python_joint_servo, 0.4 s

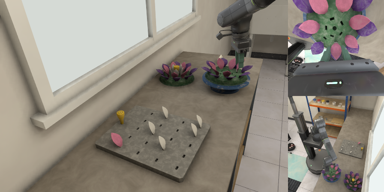R joints 45 52 67 -7 64 112, 420 -484 124, -10 -5 -99, 43 -90 0, 35. Torso joints 469. Base. Camera 302 566 547, 46 -73 -50, -87 -49 -8
arm.servo_j([0.785, 0.901, 1.163, -0.116, 1.115, 1.963])
arm.gripper.move(0.035)
torso.move(0.469)
base.move(0.000, 0.000, 0.000)

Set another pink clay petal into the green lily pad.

arm.servo_j([0.786, 0.915, 1.168, -0.118, 1.096, 1.965])
arm.gripper.move(0.029)
